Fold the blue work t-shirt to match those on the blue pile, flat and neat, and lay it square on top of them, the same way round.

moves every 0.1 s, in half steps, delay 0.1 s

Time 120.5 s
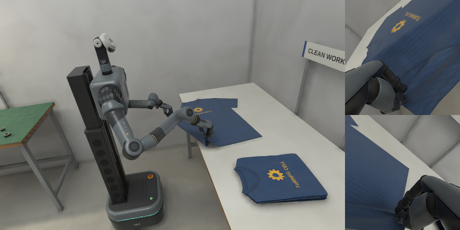C530 R536689506509600500599491513000t515538623i524550625m506551624r487548621e437658450 L471723629501600500406501466000t512454621i524445626m506440629r487452621e358673626

hold
hold
hold
hold
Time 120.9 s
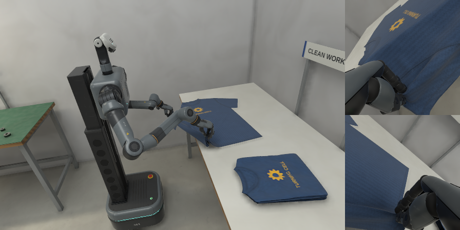C530 R537689506509600500599491513000t515538623i524550625m506551624r487548621e437658449 L472725629500600500406500466000t512454621i524445626m506440629r487452621e359673626

L500500502
hold
R500500502
L500500500
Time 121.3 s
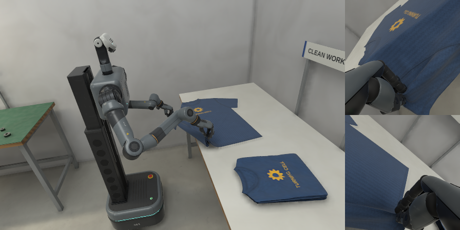C530 R537689506509600500599491513000t515538623i524550625m506551624r487548621e437658449 L472725629500600500406500467000t512454621i524445626m506440629r487452621e359673626

hold
hold
hold
hold
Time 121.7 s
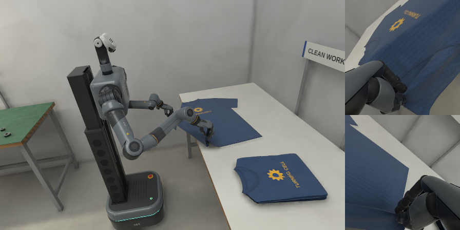C530 R537689506509600500599491513000t515538623i524550625m506551624r487548621e437658449 L472725629500600500406500467000t512454621i524445626m506440629r487452621e359673626

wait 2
Lt509473485i498527488m500520490r500499500
Lt507487493i499514494m500510494r499491502
Lt505513501i501492499m500490498r498481502
Lt505529503i502479500m500485498r497471501
Lt505531503i502476499m500485498r498479500
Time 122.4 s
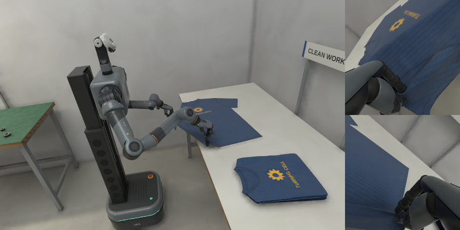C530 R537689506509600500599491513000t515538623i524550625m506551624r487548621e437658449 L472725629500600500406500467000t512457621i524445626m506439627r487443622e359673626

Li502482499m500488498r499490498
Lt500507500i501493499m500494499r500496498
Lr500498499
hold
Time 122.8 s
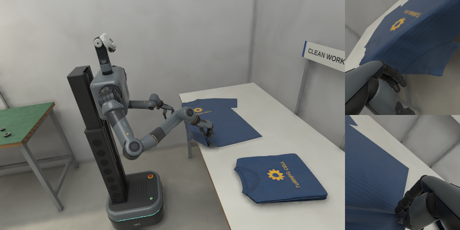C530 R537689506509600500599491513000t515538623i524550625m506551624r487548621e437658449 L472725629500600500406500467048t517486624i526422625m506422625r485423621e359673626

Lt500499500i500501500
hold
hold
hold
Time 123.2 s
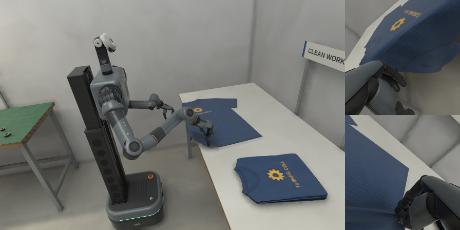C530 R537689506509600500599491513000t515538623i524550625m506551624r487548621e437658449 L472725629500600500406500467046t517485624i526422625m506422625r485422621e359673626

hold
hold
hold
L500496502
